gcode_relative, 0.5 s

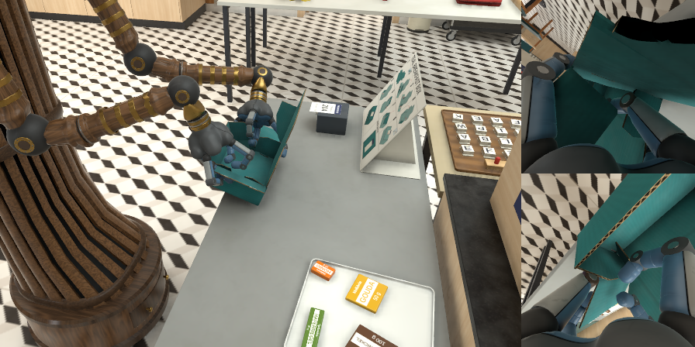R 663 -76 100, 38 1 -92, 92 0 38, 16, tips 0 -1 179, 34 0 132, 0 34 132, -35 -1 132. L 674 131 59, 7 -84 -54, 0 54 -84, 0, tips 0 -20 150, 87 4 181, 0 -35 132, -104 9 175. Base. Camera 967 -992 841, -18 78 -60, 97 23 0

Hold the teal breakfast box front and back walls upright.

T1 G91 G1 X-1.5 Y-24.2 Z1.2 A0.0 B0.0 C0.0 S20.4
T1 M100 (thumb) 0.0 1.9 -0.8
T1 M100 (ring) 1.0 0.0 0.0
T2 G91 G1 X4.6 Y14.1 Z2.9 A0.0 B0.0 C0.0 S0.4
T2 M100 (thumb) 0.0 1.2 1.5
